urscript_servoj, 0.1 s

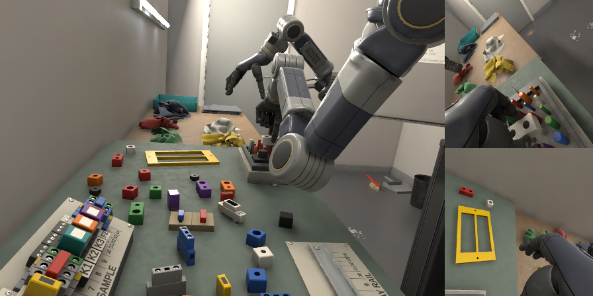R joints 59 59 -65 120 44 -97 38, 459 -229 1074, 0 0 -100, 100 0 0, 96, tips 15 -12 123, 21 106 124, 4 106 125, -13 107 122, -28 104 102. L joints -13 31 -46 100 23 -83 2, 342 -156 963, 1 0 -100, -41 91 0, 11, tips 15 -29 124, 16 -66 125, 7 -45 63, -10 -43 56, -22 -42 51. Torso joints 649. Base. Camera 183 762 1179, 31 -91 -28, -94 -34 8
servoj([1.0341, 1.0244, -1.1423, 2.0950, 0.7696, -1.6902, 0.6616]) # right
rq_move(0) # right
set_thumb([0.015, -0.012, 0.123]) # right
set_index([0.021, 0.106, 0.124]) # right
set_middle([0.004, 0.106, 0.125]) # right
set_ring([-0.013, 0.107, 0.122]) # right
set_little([-0.028, 0.104, 0.102]) # right
servoj([-0.2285, 0.5370, -0.8106, 1.7500, 0.4063, -1.4438, 0.0411]) # left
rq_move(225) # left
set_thumb([0.015, -0.029, 0.124]) # left
set_index([0.016, -0.066, 0.125]) # left
set_middle([0.007, -0.045, 0.063]) # left
set_ring([-0.010, -0.043, 0.056]) # left
set_little([-0.022, -0.042, 0.051]) # left
set_torso([0.649])
set_base([0.000, 0.000, 0.0000])

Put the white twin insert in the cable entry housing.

servoj([-0.2191, 0.5094, -0.8132, 1.7340, 0.3892, -1.4094, 0.0356]) # left
rq_move(255) # left
set_thumb([0.017, -0.047, 0.118]) # left
set_index([0.018, -0.049, 0.119]) # left
set_ring([-0.010, -0.042, 0.056]) # left
set_little([-0.021, -0.041, 0.051]) # left
set_base([0.000, 0.000, 0.0001])
